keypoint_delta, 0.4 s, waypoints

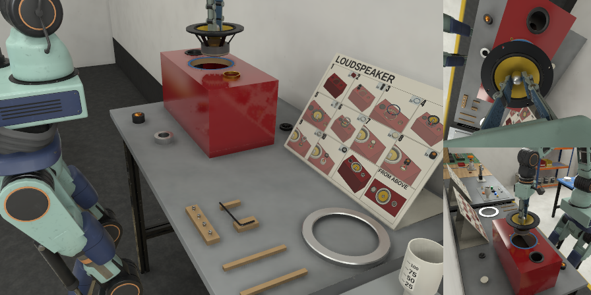R -17 231 1194, 0 100 0, 43 0 90, 26. Base. Camera 549, 0 47 88, 100 0 0

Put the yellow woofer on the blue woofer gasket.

R487561527511500525488500477 B500500500
